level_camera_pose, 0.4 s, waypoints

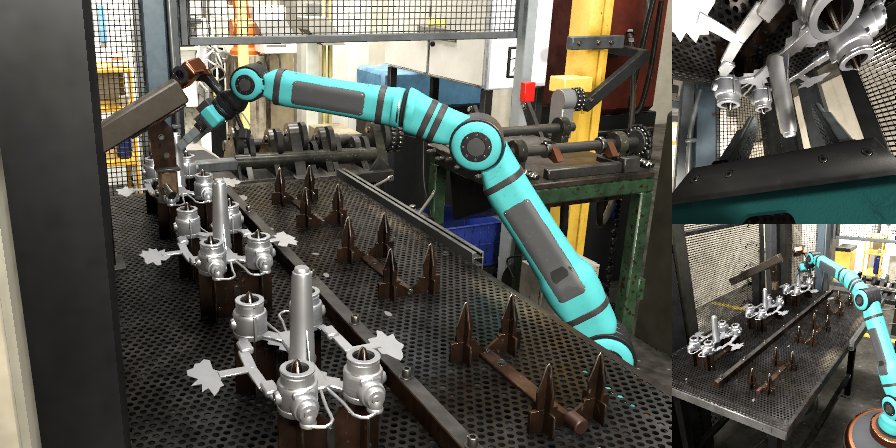R -362 382 1799, -72 67 16, -21 0 -98, 75. Camera 1480, 0 31 95, 100 -1 0
R410595700428567516479500402075

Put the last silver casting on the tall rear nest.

R429577695428567516479500402075
